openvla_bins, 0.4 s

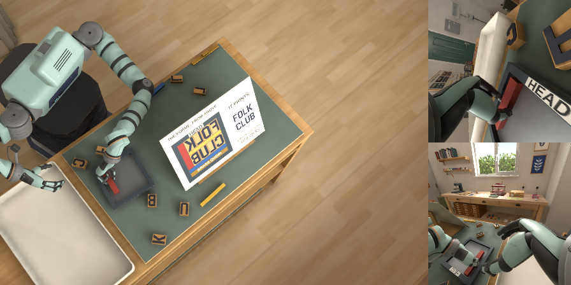R -543 110 1575, 52 -16 84, 62 75 -24, 62, tips 13 2 105, 18 77 106, 3 77 105. L -410 149 1810, 19 66 72, 85 -49 22, 9, tips 14 -23 104, 13 -53 105, 6 -37 53. Base. Camera 1814, 6 -34 -94

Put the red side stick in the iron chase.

128 128 128 128 128 128 197 128 128 128 128 128 128 128 128 128 128 128 128 128 128 128 52 128 138 130 127 118 130 128 128 128 128 128 128
